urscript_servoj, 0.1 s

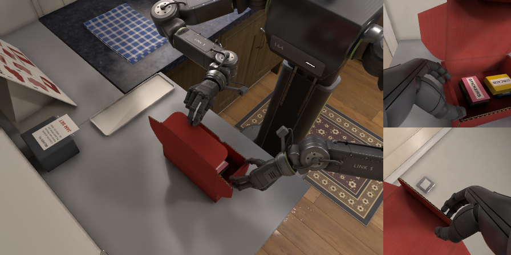R joints 69 41 -84 130 -17 -73 86, 536 -36 203, 79 21 -57, 56 15 82, 27, tips 13 20 104, 20 60 105, 5 58 105, -8 34 55, -18 33 50. L joints 67 62 -83 122 45 -38 96, 497 111 72, 2 -67 -74, -99 -9 5, 57, tips 16 -5 105, 22 -74 105, 5 -74 105, -8 -34 54, -18 -33 49. Torso joints 748. Base. Camera 886 275 841, -42 -39 -82, -70 71 2
servoj([1.2119, 0.7175, -1.4645, 2.2701, -0.3050, -1.2664, 1.5060]) # right
rq_move(171) # right
set_thumb([0.013, 0.020, 0.104]) # right
set_index([0.020, 0.060, 0.105]) # right
set_middle([0.005, 0.058, 0.105]) # right
set_ring([-0.008, 0.034, 0.055]) # right
set_little([-0.018, 0.033, 0.050]) # right
servoj([1.1750, 1.0803, -1.4539, 2.1335, 0.7901, -0.6711, 1.6821]) # left
rq_move(76) # left
set_thumb([0.016, -0.005, 0.105]) # left
set_index([0.022, -0.074, 0.105]) # left
set_middle([0.005, -0.074, 0.105]) # left
set_ring([-0.008, -0.034, 0.054]) # left
set_little([-0.018, -0.033, 0.049]) # left
set_torso([0.748])
set_base([0.000, 0.000, 0.0000])

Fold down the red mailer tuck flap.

servoj([1.2129, 0.7173, -1.4634, 2.2671, -0.3038, -1.2630, 1.5068]) # right
rq_move(169) # right
set_middle([0.006, 0.060, 0.106]) # right
set_little([-0.018, 0.033, 0.049]) # right
servoj([1.1786, 1.0721, -1.4627, 2.1207, 0.8109, -0.6699, 1.6646]) # left
rq_move(78) # left
set_thumb([0.013, -0.005, 0.104]) # left
set_index([0.020, -0.074, 0.105]) # left
set_middle([0.005, -0.073, 0.105]) # left
set_ring([-0.008, -0.034, 0.053]) # left
set_little([-0.018, -0.033, 0.048]) # left
